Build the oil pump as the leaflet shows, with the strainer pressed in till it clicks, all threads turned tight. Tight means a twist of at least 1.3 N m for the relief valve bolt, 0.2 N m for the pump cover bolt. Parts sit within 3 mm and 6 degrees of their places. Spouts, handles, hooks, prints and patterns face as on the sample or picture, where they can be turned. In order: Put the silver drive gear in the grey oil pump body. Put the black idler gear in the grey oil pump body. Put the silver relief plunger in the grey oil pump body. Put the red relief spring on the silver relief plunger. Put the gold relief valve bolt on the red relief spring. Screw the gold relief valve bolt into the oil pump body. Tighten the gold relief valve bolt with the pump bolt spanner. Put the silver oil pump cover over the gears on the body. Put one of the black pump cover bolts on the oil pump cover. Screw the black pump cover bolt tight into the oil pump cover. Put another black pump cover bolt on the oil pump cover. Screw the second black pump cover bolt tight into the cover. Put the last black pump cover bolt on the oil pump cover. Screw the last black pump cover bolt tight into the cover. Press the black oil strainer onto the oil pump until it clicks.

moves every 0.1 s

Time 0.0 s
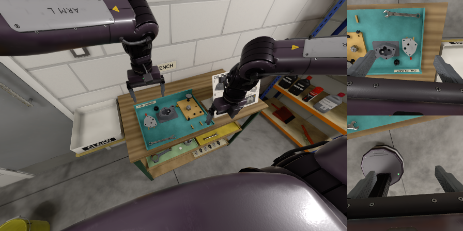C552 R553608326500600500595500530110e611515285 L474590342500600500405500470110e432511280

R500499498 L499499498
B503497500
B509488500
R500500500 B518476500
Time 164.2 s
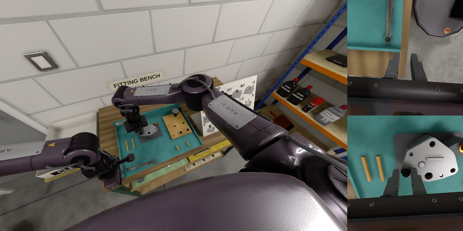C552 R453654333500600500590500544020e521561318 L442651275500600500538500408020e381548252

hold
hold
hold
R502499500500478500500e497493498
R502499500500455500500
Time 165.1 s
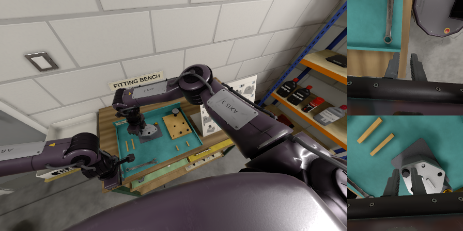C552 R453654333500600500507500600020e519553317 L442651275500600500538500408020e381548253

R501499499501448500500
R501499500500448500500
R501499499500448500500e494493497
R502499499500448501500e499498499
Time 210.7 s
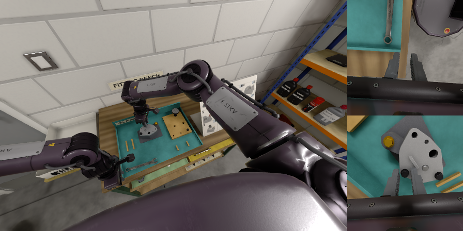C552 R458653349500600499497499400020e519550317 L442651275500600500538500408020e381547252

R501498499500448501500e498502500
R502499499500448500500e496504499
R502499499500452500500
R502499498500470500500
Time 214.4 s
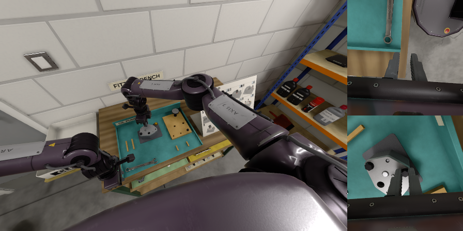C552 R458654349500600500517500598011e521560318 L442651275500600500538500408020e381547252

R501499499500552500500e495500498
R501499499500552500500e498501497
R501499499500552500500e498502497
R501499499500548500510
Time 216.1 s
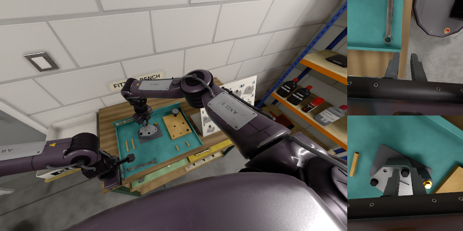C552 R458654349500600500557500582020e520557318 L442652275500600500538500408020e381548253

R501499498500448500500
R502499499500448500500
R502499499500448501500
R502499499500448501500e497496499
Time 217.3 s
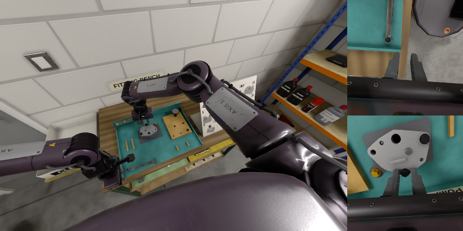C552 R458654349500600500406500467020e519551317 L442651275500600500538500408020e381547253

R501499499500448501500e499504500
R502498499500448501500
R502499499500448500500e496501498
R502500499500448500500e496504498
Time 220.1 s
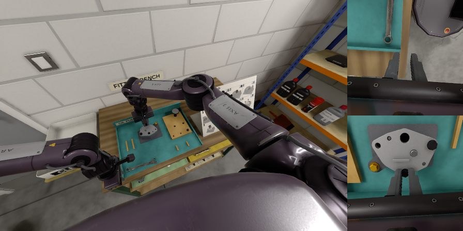C552 R458654349499600500407499464011e522561318 L442652275500600500538500408020e381548253

R501499499500552499500e494498496
R501499499500552500500e497500498
R501499499500552500500e497501498
R501499499500552500500e494501499
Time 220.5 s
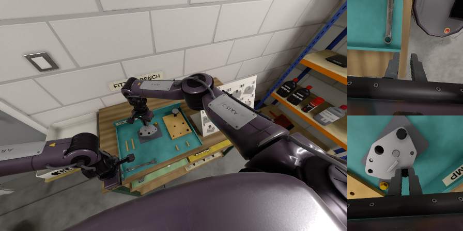C552 R458654349500600500409500542011e521560318 L442652275500600500538500408020e381548253

R501499499500552500500
R501499499500552500500e496502498
R501499499500552500500e495498498
R501499499500552500500e495499498
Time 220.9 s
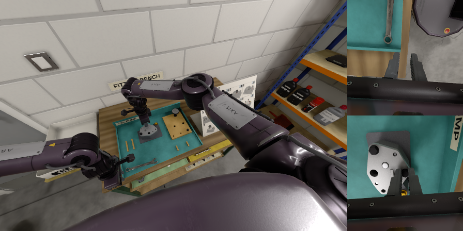C552 R458654349500600500468500595011e521560318 L442651275500600500538500408020e381548253

R501499499499552500500
R502499499499552500500e496502498
R502499499500552500500e495498499
R502499499500552500500e495500499
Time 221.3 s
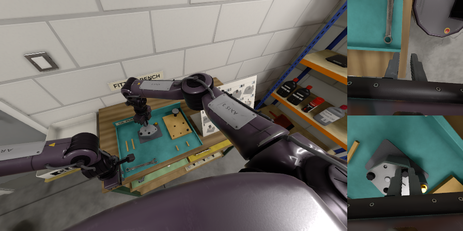C552 R458654349500600500536500593011e521560318 L442651275500600500538500408020e381548253

R501499499500553500500e497502497
R501499499500552500500e497502497
R501499498500548500510
R501499498500530500509
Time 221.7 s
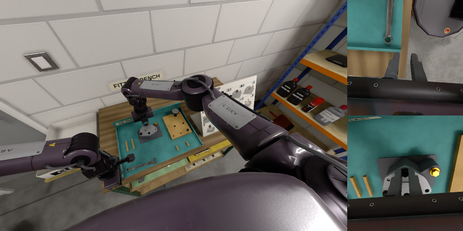C552 R458654349500600500594500535011e521561318 L442651275500600500538500408020e381548252

R501499498500510500500
Re496498498
hold
R502499499500500500500
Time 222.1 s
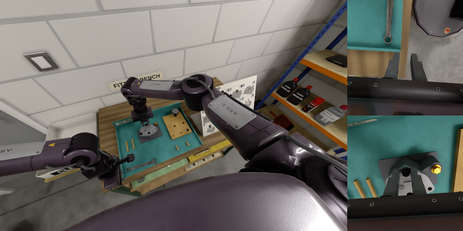C552 R458654349500600500595500532020e521561318 L442651275500600500538500408020e381547253

hold
hold
hold
hold
hold
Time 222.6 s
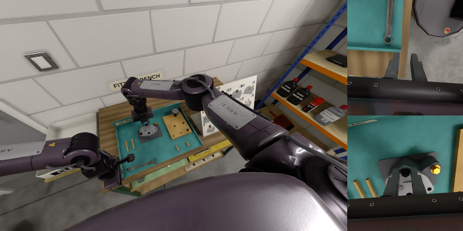C552 R458654349500600500595500532020e521561318 L442651275500600500538500408020e381547253

R502499499500478500500
R502498499500455500500
R501498498500448501500
R501499498500448501500e495488499
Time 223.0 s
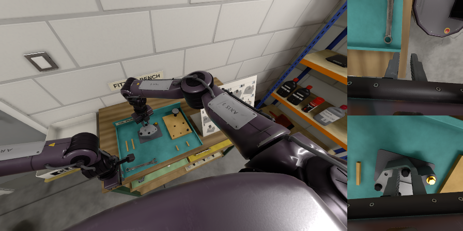C552 R458654349500600500565500576020e521558318 L442651275500600500538500408020e381547253

R502499499500448500500
R502499499500448500500
R501499498500448500500
R501498499500448500500
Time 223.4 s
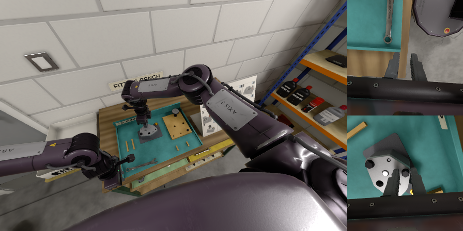C552 R458654349500600500490500600020e519553317 L442652274500600500538500408020e381548253

R502499499500448500500e495498498
R502499499500448500500e499502499
R502500499500448501500e499501499 Le500501500
R502498499500449501500e498500500
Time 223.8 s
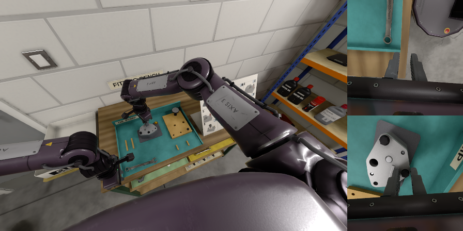C552 R458652349500600499421500562020e519549317 L442650274500600500538500408020e381547252

R502499499501449500500e497502498
R502501498500448500500e496504498
R501499499500448501500e498503499
R501499500500448501500e498503499 Le500501499
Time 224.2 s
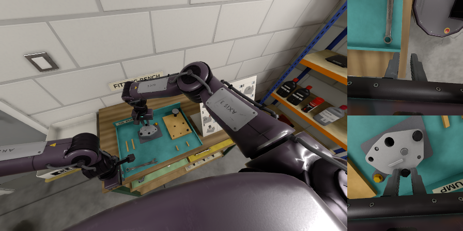C552 R458655349500600500401500486020e519553317 L442653274500600500538500408020e381548253

R502500499500448500500e497503497
R501499498500447500500e496504499
R501497500501448501500
R502500499500448501500e498501499
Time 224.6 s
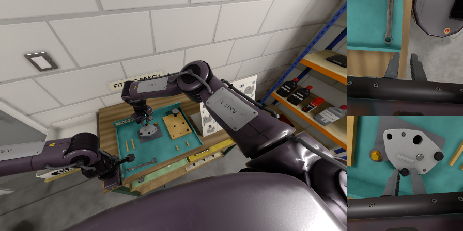C552 R458654349500600500433500425020e519550317 L442651275500600500538500408020e381548252

R502499499500448500500e497505499
R502499499500448500500e497504498
R501499499500448500500e496502497
R501500499500448500500e496503498
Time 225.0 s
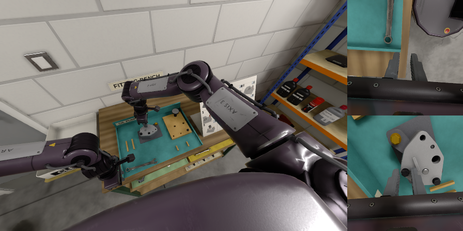C552 R458654349500600500508500400020e519551317 L442651275500600500538500408020e381548252

R502499499500448500500e497503498
R502499499500451501500
R502500499500470501500
R502500498500490500500
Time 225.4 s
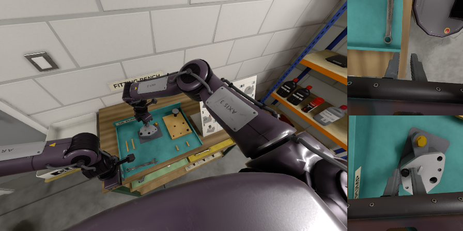C552 R458654349500600500574500433020e518550317 L442652275500600500538500408020e381548253

hold
R501499499500500500480
hold
hold
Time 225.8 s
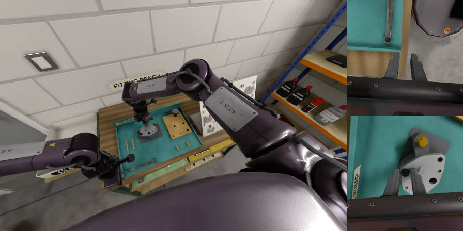C552 R458654349500600500575500434020e518550317 L442651275500600500538500408020e381548253

hold
hold
hold
R502499499500504500500
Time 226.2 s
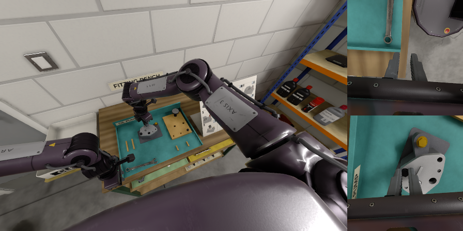C552 R458654349500600499575500434011e518550317 L442651275500600500538500408020e381548253

R501499499500523500500
R501499499500543500500
R501499499500550500500
R502499499500552500500
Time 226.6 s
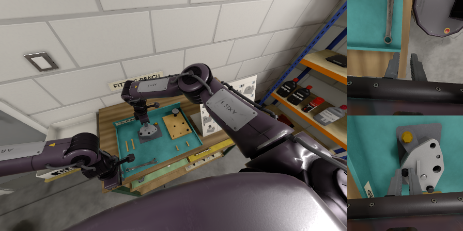C552 R458654349500600499530500405011e519553317 L442651275500600500538500408020e381548252

R502499499500552500500
R502499499500552500500
R502499499500552500500
R502499499500552500500
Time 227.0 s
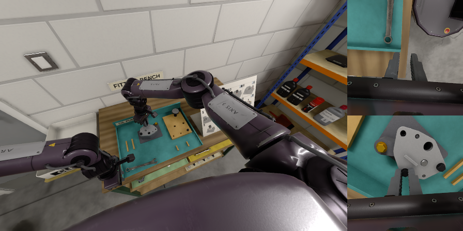C552 R458654349500600500452500412011e521559318 L442651274500600500538500408020e381548252

R502499498500552500500e497507498
R502499498500552499500e494501497
R501499498500551499500e494500496
R501499498500551500500e496501498
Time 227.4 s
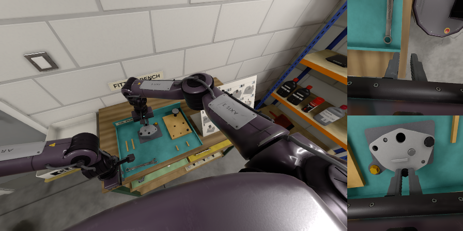C552 R458654349500600500407500464011e521560318 L442651274500600500538500408020e381548252

R501499498500552500500e495501498
R501499498500552500500e496501498
R501499498499552500500e494502498
R501499498499552500500e494502498
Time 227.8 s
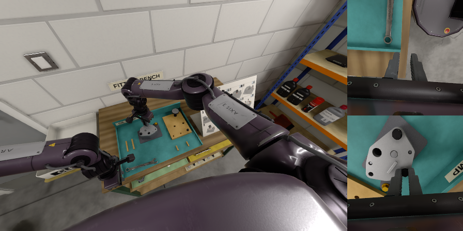C552 R458654349500600500414500551011e521560318 L442651274500600500538500408020e381548252

R501499498500552500500e496502498
R501499498500552500500e496501498
R501499498499552500500e494502498
R501499499499552500500e495502497
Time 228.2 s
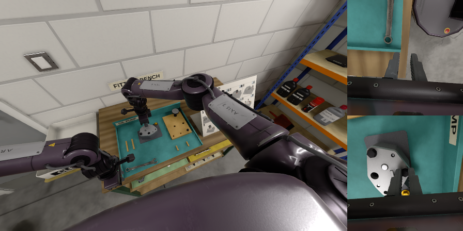C552 R458654349500600500477500597011e521560318 L442651275500600500538500408020e381548252

R501499499500552500500e494501498
R501499499500552500500e495500498
R501499499500552500500
R501499499500552500500e496502498
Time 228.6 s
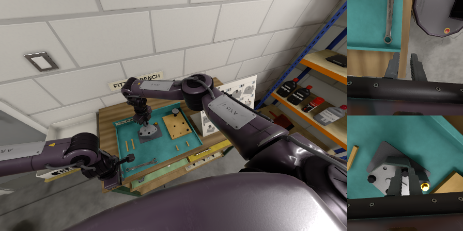C552 R458654349500600500554500584011e521561318 L442651275500600500538500408020e381548252

R501499499500553500500e495498498
R501499499500549500510
R501499499500530500509
hold
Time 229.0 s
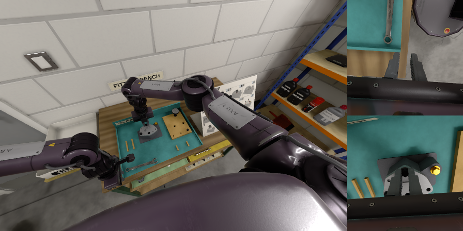C552 R458654349500600500594500535011e521562318 L442651275500600500538500408020e381548252

hold
hold
hold
hold
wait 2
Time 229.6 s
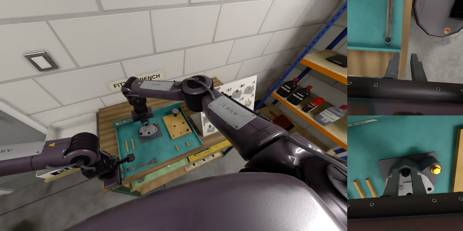C552 R458654349500600500595500532020e521562318 L442651275500600500538500408020e381548252

hold
R502498499500478500500e496493498
R502498499500456500500
R501498499500449501500
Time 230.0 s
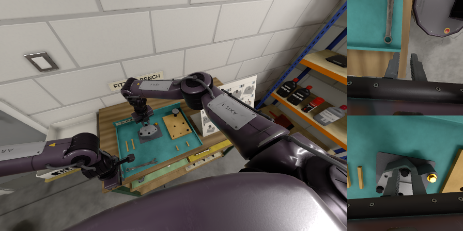C552 R458654349500600500573500569020e521559318 L442652275500600500538500408020e381548253

R501499498500448501500
R502498499500448500500e492487498
R502499499500448500500
R501499499500448500500
